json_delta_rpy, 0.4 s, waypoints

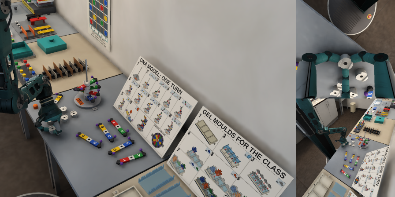R 234 103 4, 0 0 -100, -15 99 0, 28, tips 0 -23 135, 19 11 135, -19 11 135. Base. Camera -39 -939 1016, 49 63 -61, 83 -56 8

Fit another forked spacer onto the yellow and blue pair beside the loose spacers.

{"arm": {"position": {"x": -0.5, "y": 6.2, "z": 28.9}, "rotation": {"roll": 0.0, "pitch": 0.0, "yaw": 2.4}, "grip": 0.09, "thumb": {"thumb_x": 0.0, "thumb_y": 2.8, "thumb_z": -1.4}, "index": {"index_x": -5.1, "index_y": -3.5, "index_z": -3.1}, "middle": {"middle_x": 5.1, "middle_y": -3.5, "middle_z": -3.3}}}
